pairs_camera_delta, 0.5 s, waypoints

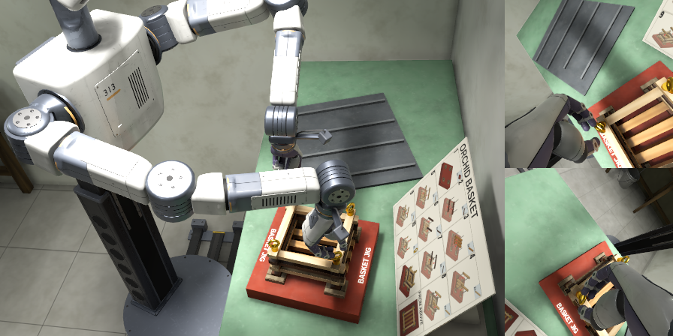R 190 185 1195, 57 52 63, -82 41 40, 15, tips 15 31 124, 23 61 125, 7 63 125, -10 41 60, -22 40 53. L 95 48 1350, -8 94 33, -28 30 -91, 17, tips 16 -30 124, 23 -63 125, 6 -63 125, -10 -40 62, -22 -40 56. Base. Camera 1198, -12 -70 -70

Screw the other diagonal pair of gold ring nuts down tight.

R: position x=+6 y=-2 z=+0 rotation rx=-8.1 ry=-46.7 rz=-46.7 grip=+2 thumb thumb_x=+0 thumb_y=-1 thumb_z=+0 index index_x=+1 index_y=+1 index_z=+1 middle middle_x=+0 middle_y=-1 middle_z=+0 ring ring_x=+0 ring_y=-1 ring_z=+6 little little_x=+1 little_y=-1 little_z=+7 | L: position x=-1 y=+5 z=-5 rotation rx=-8.3 ry=-46.6 rz=-46.6 grip=+1 thumb thumb_x=+0 thumb_y=+0 thumb_z=+0 index index_x=+0 index_y=-1 index_z=+1 middle middle_x=+0 middle_y=+0 middle_z=+0 ring ring_x=+0 ring_y=+0 ring_z=+4 little little_x=+1 little_y=+0 little_z=+3 | base forward=+0 left=+0 turn_left=+0.0
